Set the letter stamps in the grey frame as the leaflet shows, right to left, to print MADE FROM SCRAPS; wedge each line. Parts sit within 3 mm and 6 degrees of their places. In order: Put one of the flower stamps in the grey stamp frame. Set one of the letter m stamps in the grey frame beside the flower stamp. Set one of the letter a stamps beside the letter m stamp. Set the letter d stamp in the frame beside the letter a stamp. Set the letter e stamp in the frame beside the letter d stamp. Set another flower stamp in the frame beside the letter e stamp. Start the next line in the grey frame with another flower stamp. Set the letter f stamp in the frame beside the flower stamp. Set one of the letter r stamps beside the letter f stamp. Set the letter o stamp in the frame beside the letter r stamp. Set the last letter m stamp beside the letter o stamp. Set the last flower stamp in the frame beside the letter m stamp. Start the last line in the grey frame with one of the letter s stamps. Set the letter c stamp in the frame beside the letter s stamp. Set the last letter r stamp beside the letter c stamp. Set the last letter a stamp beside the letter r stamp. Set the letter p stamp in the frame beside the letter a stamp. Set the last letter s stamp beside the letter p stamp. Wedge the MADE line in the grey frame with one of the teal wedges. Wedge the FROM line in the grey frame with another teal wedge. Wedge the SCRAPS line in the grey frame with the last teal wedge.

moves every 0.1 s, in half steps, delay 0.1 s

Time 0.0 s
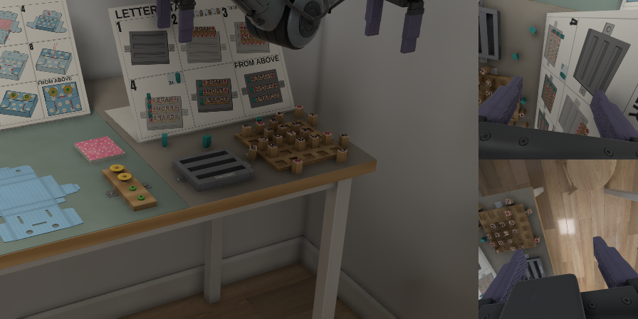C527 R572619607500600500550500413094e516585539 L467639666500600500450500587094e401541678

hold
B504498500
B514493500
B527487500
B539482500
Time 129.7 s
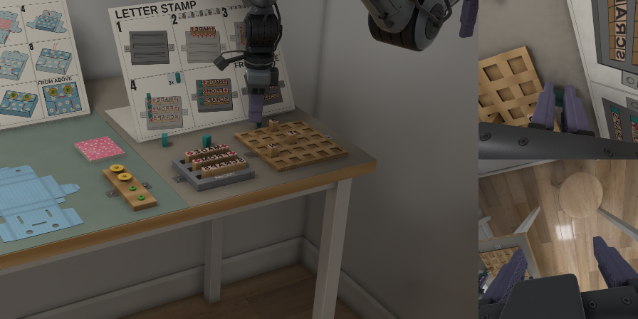C527 R619619611500600500550500413094e563585543 L514688668500600500496500600015e456572674

L495450491500496500500
L482460476500492500500
L468476457500488500500
L454490437500484500500
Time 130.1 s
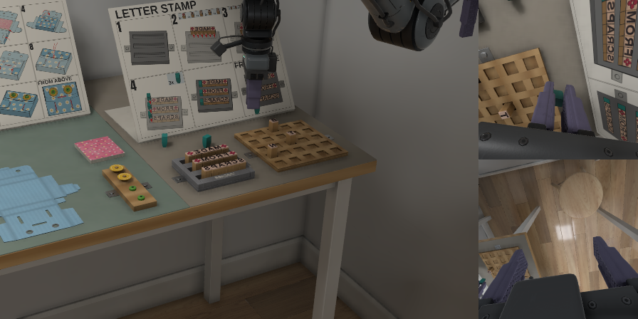C527 R619619611500600500550500413094e563585543 L511679664500600500491500600015e452568675

L443496422500480500500
L438500416500480500500e466494497
L436500414498480500500e470496495
L436500412498480500500e471500493
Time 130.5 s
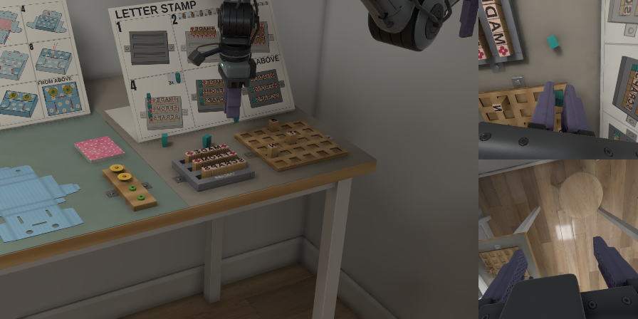C527 R619619611500600500550500413094e563585543 L499678647500600501477499597015e444566675

L432502411500480502500
L434500411500480500500
L438500414498480500500
L443502424500482500500
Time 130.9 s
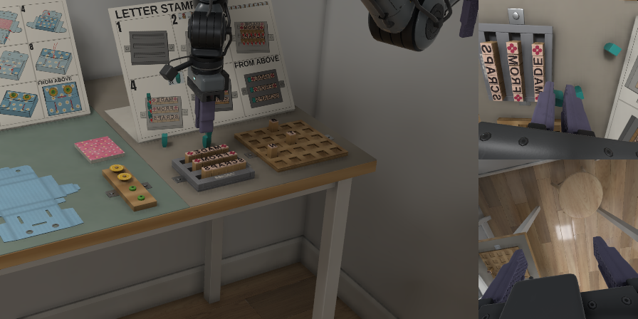C527 R619619611500600500550500413094e563585543 L484678627500600500461500592015e437567673

L454506437500484500500
L466508455500486500500
L479510472500492500500
L491508487498496500500
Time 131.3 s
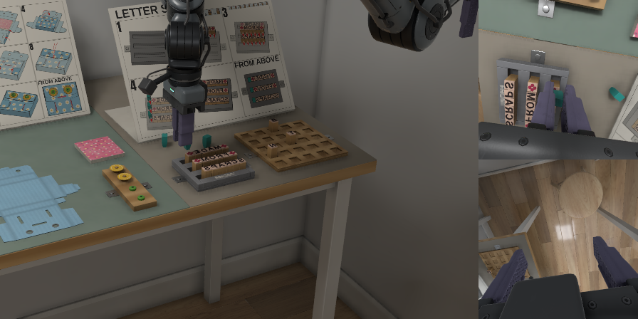C527 R619619611500600500550500413094e563585543 L475680615500600500451499587015e433570670

hold
L500500500500500500500
hold
hold
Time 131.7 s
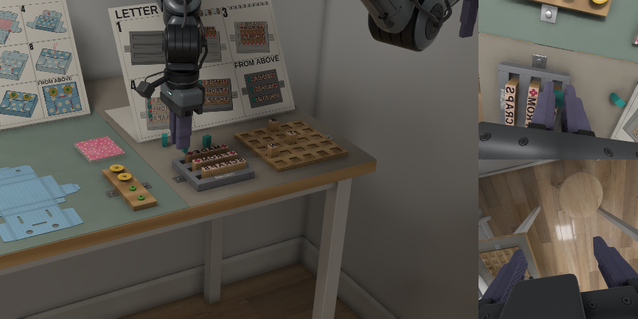C527 R619619611500600500550500413094e563585543 L474681614500600500450500586015e432571669

L500514500
L500528500
L498530500
L500526500
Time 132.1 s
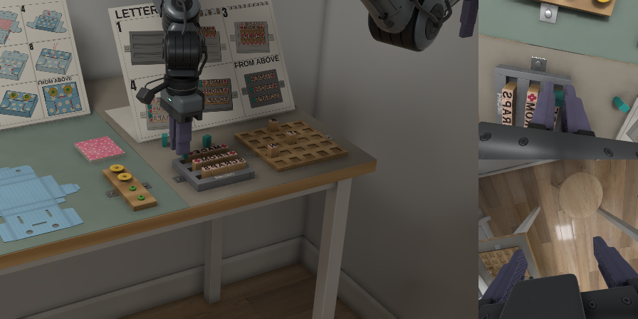C527 R619619611500600500550500413094e563585543 L474685614500600500450500587015e433573668

L500522500
L500516500
L500512502
L500508500e508502501
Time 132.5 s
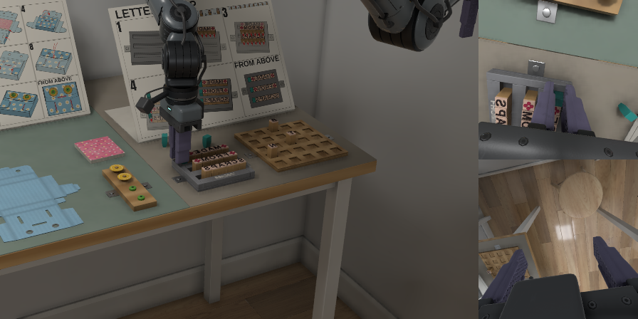C527 R619619611500600500550500413094e563585543 L474689614500600500450500587015e434575667

L500504500
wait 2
L500504500500500500510
L500504500500500500509
hold
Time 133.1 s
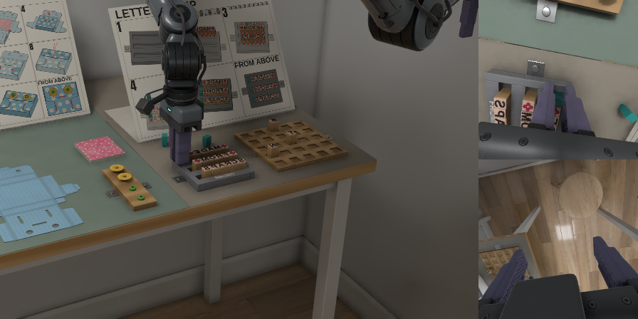C527 R619619611500600500550500413094e563585543 L474689614500600500450500587015e434575667

hold
hold
hold
L500490500
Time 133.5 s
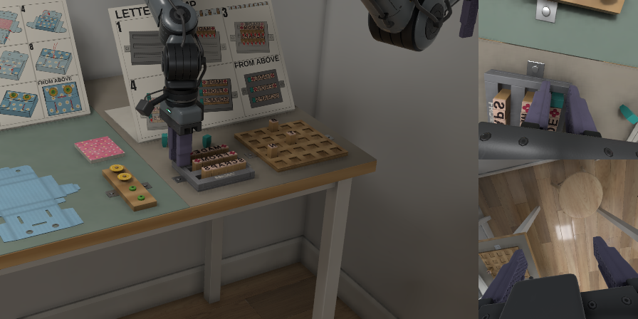C527 R619619611500600500550500413094e563585543 L474690614500600500450500587024e434575667

L500472500
L499464506500502500500
L497470514500508500500
L491480527500516500500
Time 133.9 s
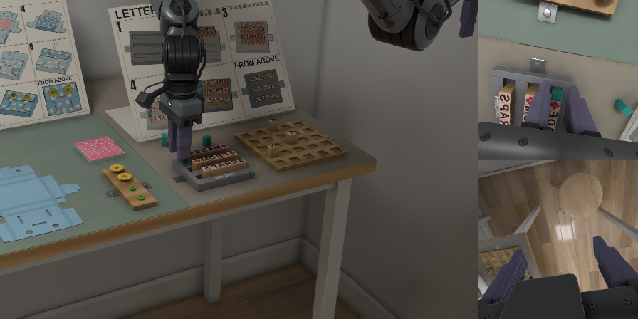C527 R619619611500600500550500413094e563585543 L474685614500600500450500587024e433572669

L488488545500524500500
L486494563500530500500
L481498577500534500500
L479500576500536500500
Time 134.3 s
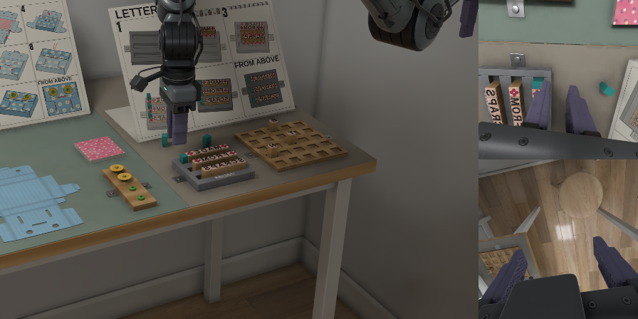C527 R619619611500600500550500413094e563585543 L472682624500600500466500594024e430564672

L481504569500534500500
L489508551500528500500
L493510535500520500500
L494510520500512500500
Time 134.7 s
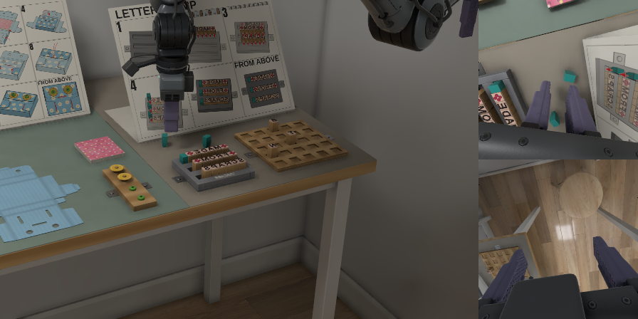C527 R619619611500600500550500413094e563585543 L468683639500600500491500600024e427556673

L497506508
hold
hold
hold
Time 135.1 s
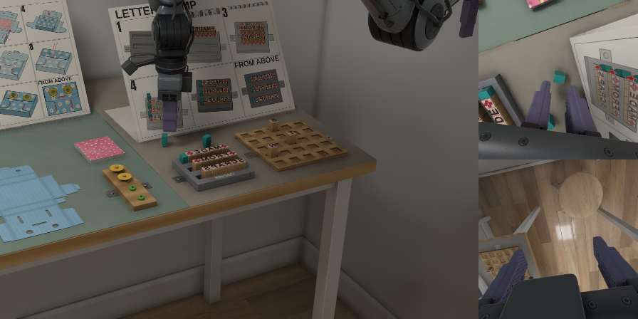C527 R619619611500600500550500413094e563585543 L467684641500600500497500600024e427556673

L498514500
L498530500500498500500
L498532498
L500526498500500500484
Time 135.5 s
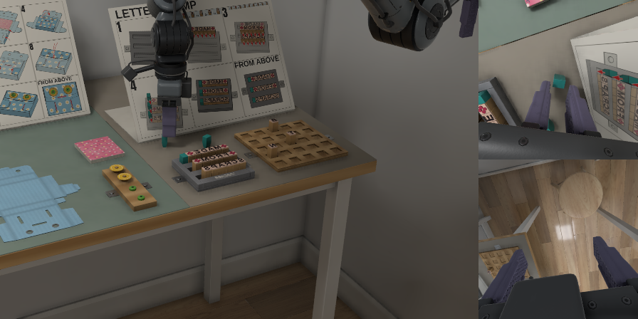C527 R619619611500600500550500413094e563585543 L467688641500600500496500600024e428558673

L500514500
hold
hold
hold
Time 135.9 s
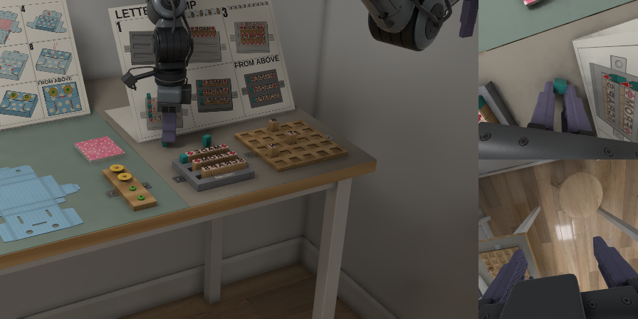C527 R619619611500600500550500413094e563585543 L467691641500600500496500600015e429561672

hold
L500498500
L500486500
L500472500
L500458500500506500500
L502450496500516500500
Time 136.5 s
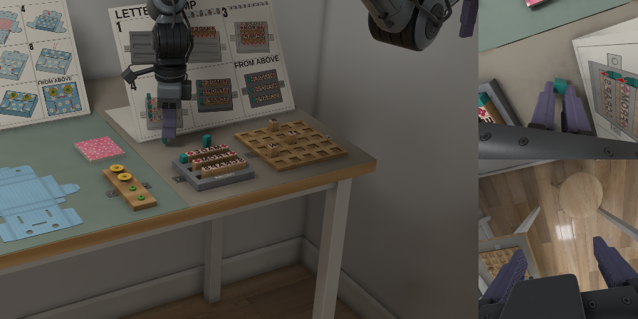C527 R619619611500600500550500413094e563585543 L467687641500600500496500600015e428559673

L505460486500536500500
L508476477500556500500
L511490465500576500500
L514496457500592500500e518520502
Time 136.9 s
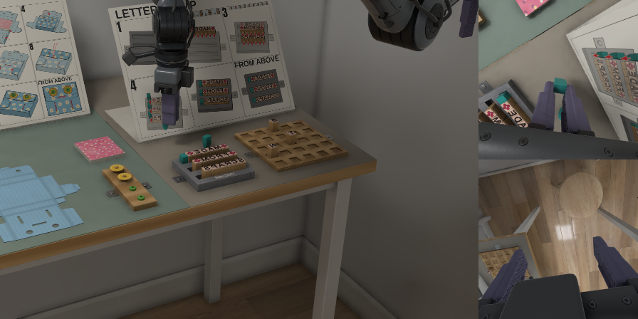C527 R619619611500600500550500413094e563585543 L468679638500600500523500597015e426554674

L516500453500596500500e524524502
L516500453500596500500
L515500451500598500500
L515500451500598500500
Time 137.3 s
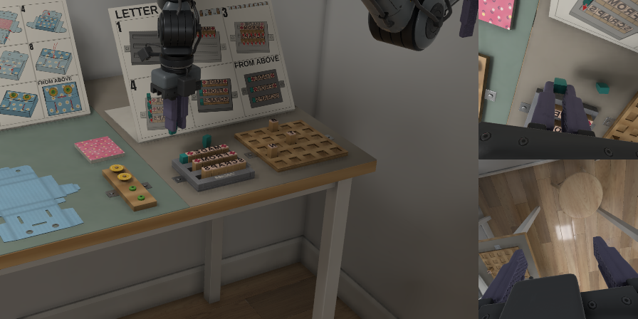C527 R619619611500600500550500413094e563585543 L471678628500600500582500558015e430559674

L517500451500598500500
L517500451500598500500
L515502451500598500500e540532498
L514502453500596500500
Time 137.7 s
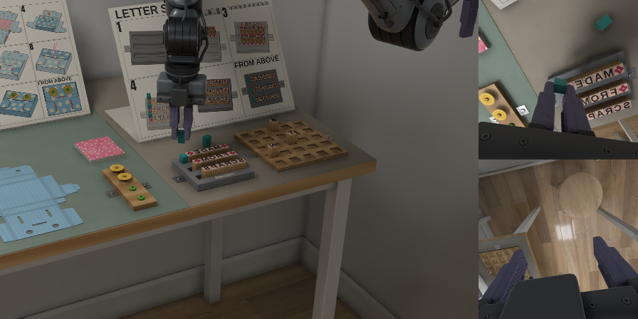C527 R619619611500600500550500413094e563585543 L475678617500600500599500485015e436567673

L516502459500590500500
L511504465500582502500
L508508475500562500500
L505510484498540500500
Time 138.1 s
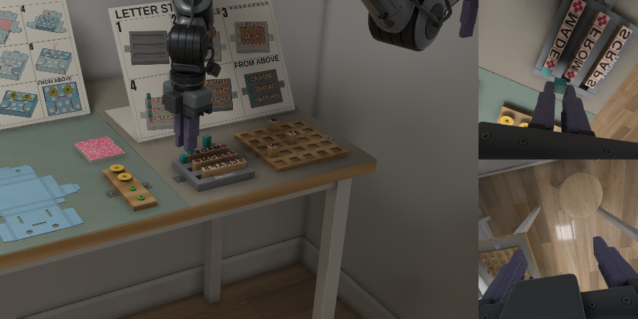C527 R619619611500600500550500413094e563585543 L478679608500600500566501425015e446573672

L501508494498520500500
L502502500500506500500
L500500500
hold
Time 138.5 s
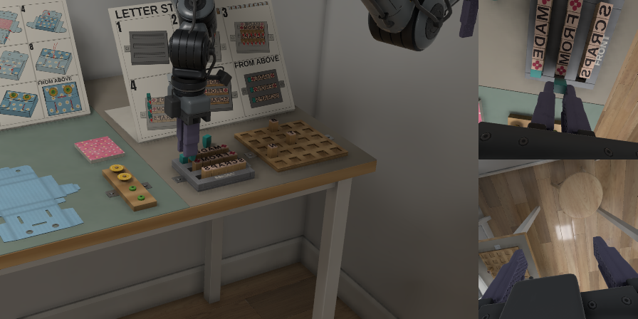C527 R619619611500600500550500413094e563585543 L478681606500600500550500413015e448575671

L500502500
L500512500
L500526498
L500530498
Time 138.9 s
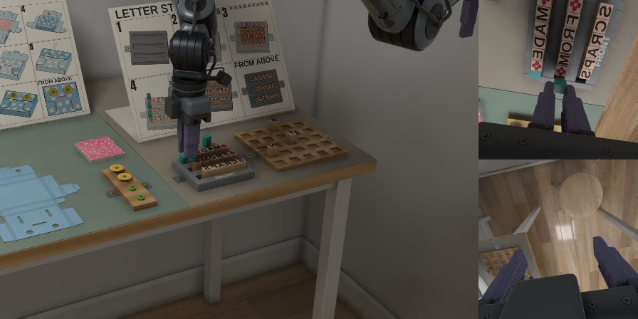C527 R619619611500600500550500413094e563585543 L478682606500600500550500414015e448576671

L500526500
L498522502
L498518500
L500512498
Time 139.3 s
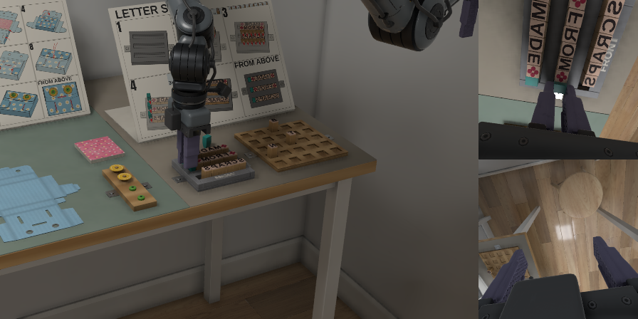C527 R619619611500600500550500413094e563585543 L478688606500600500550500414015e449578669

L500508500
L500506500
hold
hold
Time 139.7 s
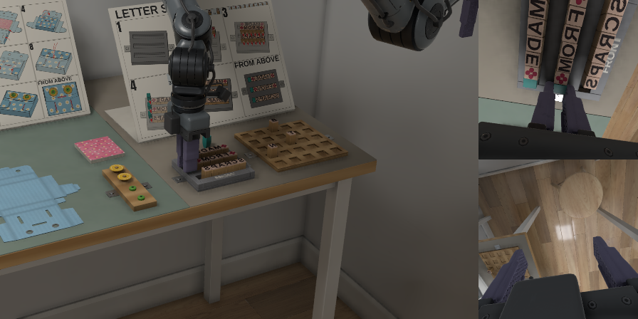C527 R619619611500600500550500413094e563585543 L478689606500600500550500414015e450579669

L500506500500500500510
L500506500500500500509
hold
hold
hold
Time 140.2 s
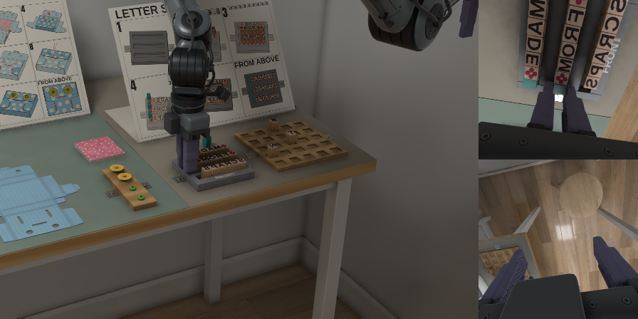C527 R619619611500600500550500413094e563585543 L478690606500600500550500413023e450579669

hold
L500488502
L500470500
L501464508500508500500
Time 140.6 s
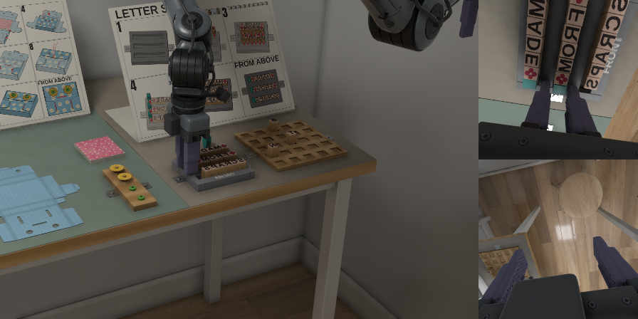C527 R619619611500600500550500413094e563585543 L478689606500600500550500413024e449579669

L504470518500520500500
L506480539500538500500
L512488561500560502500
L516494584500576502500
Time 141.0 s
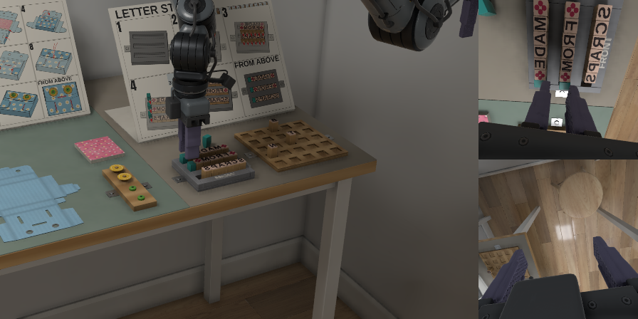C527 R619619611500600500550500413094e563585543 L479682610500600500535500406024e448573672

L520498604500588500500e494442526
L518500606500590500500
L519504594498586500500
L514508570498572500500
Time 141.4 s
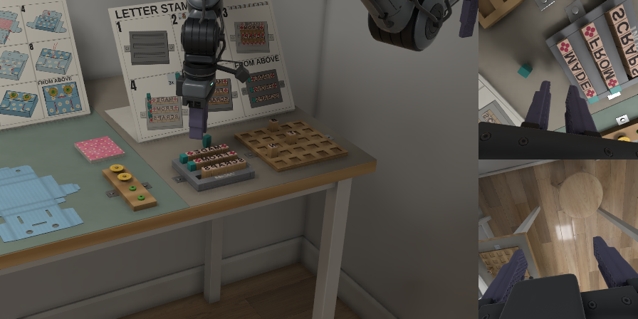C527 R619619611500600500550500413094e563585543 L483682632500600501472501404024e447561677

L510510547500552500500
L506510527500530500500
L503506510500512500500
L500502502
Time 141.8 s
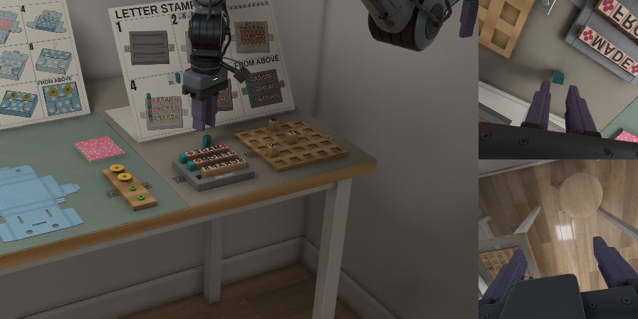C527 R619619611500600500550500413094e563585543 L486684643500600500436500423024e446558678

hold
hold
L498514500
L498530500
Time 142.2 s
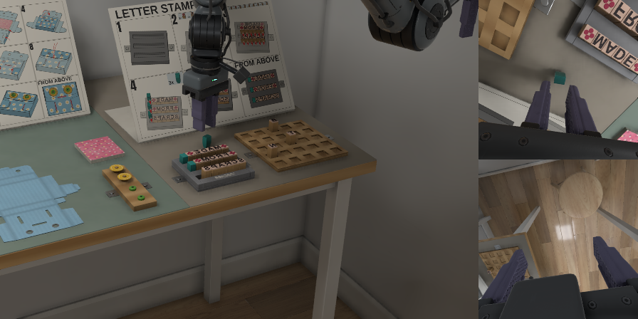C527 R619619611500600500550500413094e563585543 L486684643500600500435500424024e447558678

L498532498
L500524500500500500484
L500514500
hold
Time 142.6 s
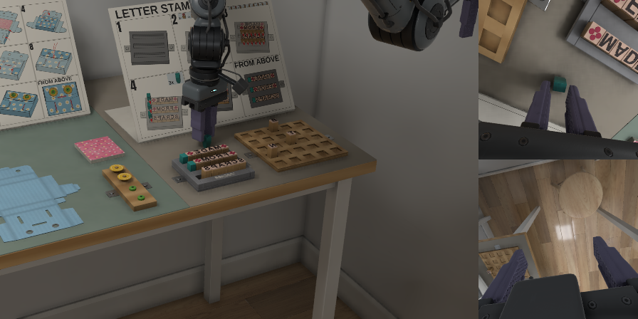C527 R619619611500600500550500413094e563585543 L485690644500600500435500424024e449562677

hold
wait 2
L500498500
L500486500
L500472500500498500500
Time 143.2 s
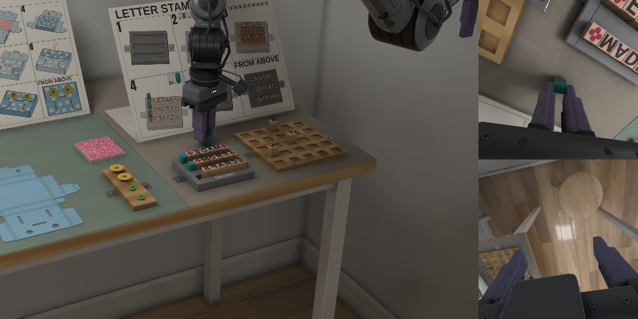C527 R619619611500600500550500413094e563585543 L485691643500600500435500424015e449562677

L500458496500494500500
L499450488502488500500
L497460470502472500500
L497476445500454500500
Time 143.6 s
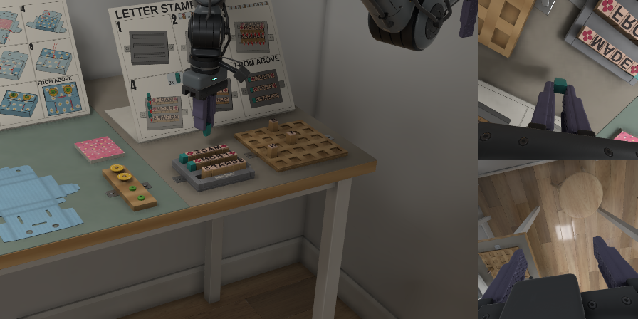C527 R619619611500600500550500413094e563585543 L485682642500600500439500421015e445558678

L496490417500438500500e521528494
L495498399500426500500e535544489
L494500389500422500500
L495500387500422500500
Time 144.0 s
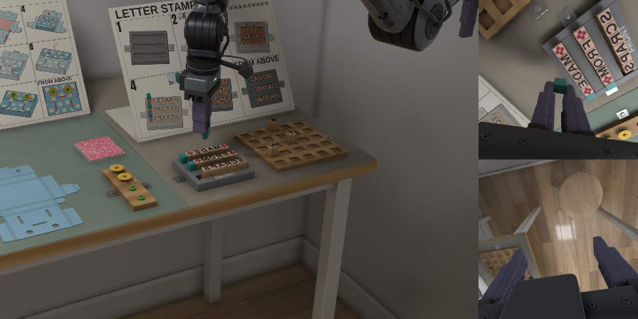C527 R619619611500600500550500413094e563585543 L484678625500600500480500402015e449563677

L495502399500426500500
L496506417500434500500
L496510441500450500500
L498510462500466500500
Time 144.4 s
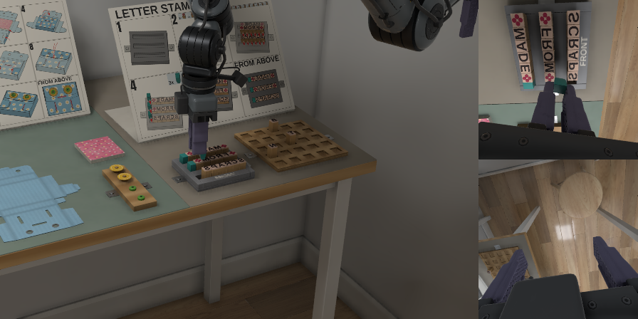C527 R619619611500600500550500413094e563585543 L483679603500600500535500406015e455578670

L500506484500482500500
L498502496
hold
hold
